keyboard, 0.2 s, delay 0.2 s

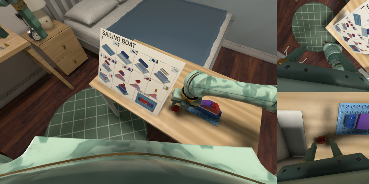R 196 513 193, 0 100 0, 95 0 -33, 45. L -336 181 292, 0 100 0, 100 0 -5, 110. Base. Camera 561, -2 88 47, 100 2 0

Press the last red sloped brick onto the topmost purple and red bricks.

R> f13 s1
